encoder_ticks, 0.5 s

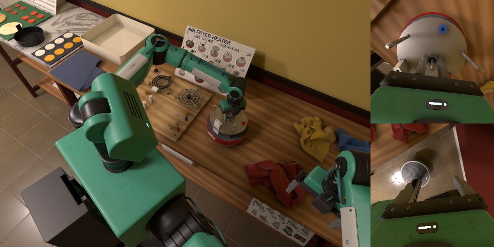R joints 14 116 17 122 -51 101 -144, 351 -408 1286, 0 0 -100, 0 -100 0, 110. L joints 96 19 -106 87 96 -77 129, 618 42 974, 0 1 -100, 89 -46 0, 27. Torso joints 676. Base. Camera -10 -323 1887, 40 43 -81, 74 -67 1
2203,3364,2242,3434,1462,3194,414,110,3136,2268,846,3041,3136,1173,3517,27,676,0,0,2048

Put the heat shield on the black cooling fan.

2203,3364,2242,3433,1463,3194,413,110,3144,2252,830,3049,3109,1165,3546,0,676,0,0,2048
